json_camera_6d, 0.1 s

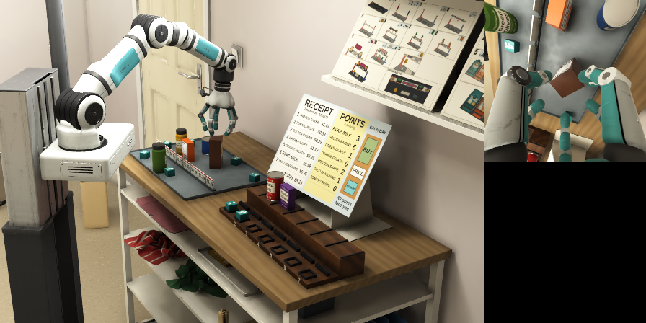R -91 -120 2654, -11 95 28, 99 14 -9, 75, tips 0 -46 147, 44 -14 147, 27 37 146, -27 37 146, -43 -14 146. Base. Camera 1003, 0 -93 -36
{"arm": {"position": [-0.091, -0.120, 2.654], "rotation": [0.123, -0.262, 0.957, 0.986, 0.140, -0.088], "gripper": 0.075, "thumb": [0.000, -0.046, 0.147], "index": [0.044, -0.014, 0.147], "middle": [0.027, 0.037, 0.146], "ring": [-0.027, 0.037, 0.146], "little": [-0.043, -0.014, 0.146]}, "base": [0.000, 0.000, 0.000]}

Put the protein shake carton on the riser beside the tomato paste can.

{"arm": {"position": [-0.092, -0.119, 2.659], "rotation": [0.116, -0.268, 0.956, 0.987, 0.135, -0.082], "gripper": 0.075, "thumb": [0.000, -0.046, 0.147], "index": [0.044, -0.014, 0.146], "middle": [0.027, 0.037, 0.146], "ring": [-0.027, 0.037, 0.146], "little": [-0.043, -0.015, 0.146]}, "base": [0.000, 0.000, 0.000]}
